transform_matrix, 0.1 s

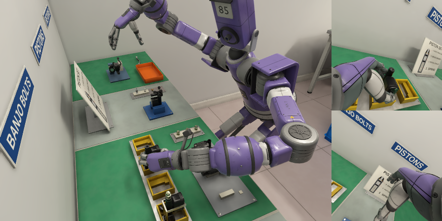R 586 -121 1182, 0 0 -100, 100 0 0, 96, tips 15 -12 123, 21 106 124, 4 106 125, -13 107 122. L 609 224 877, 1 -82 -57, -100 -3 2, 49, tips 15 -13 124, 24 -75 125, 7 -78 125, -10 -43 56. Base. Camera 728 776 1491, -25 -76 -59, -94 34 -4
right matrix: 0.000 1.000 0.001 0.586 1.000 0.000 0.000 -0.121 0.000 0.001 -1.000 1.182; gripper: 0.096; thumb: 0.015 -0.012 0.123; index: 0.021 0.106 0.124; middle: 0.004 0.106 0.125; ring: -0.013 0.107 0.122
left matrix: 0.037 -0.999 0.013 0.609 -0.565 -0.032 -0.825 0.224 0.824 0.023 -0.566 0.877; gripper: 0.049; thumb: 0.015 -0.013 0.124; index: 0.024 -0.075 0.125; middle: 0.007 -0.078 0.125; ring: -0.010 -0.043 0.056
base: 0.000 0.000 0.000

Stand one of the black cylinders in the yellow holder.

left matrix: 0.038 -0.999 0.012 0.609 -0.565 -0.031 -0.825 0.225 0.824 0.025 -0.566 0.879; gripper: 0.051; thumb: 0.015 -0.012 0.124; index: 0.024 -0.076 0.125; middle: 0.007 -0.079 0.125
